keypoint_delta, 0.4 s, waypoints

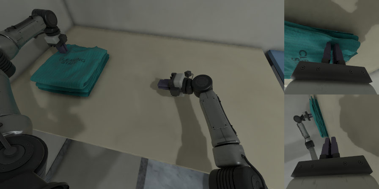R 90 457 387, -84 38 40, 34 93 -16, 4. L -455 455 642, -1 100 1, 14 -1 99, 10. Base. Head 49 54. Camera 518, 0 81 58, 100 0 0

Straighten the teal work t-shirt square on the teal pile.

R501500498498497501501505499 L502474497504502529494500465 B500500500
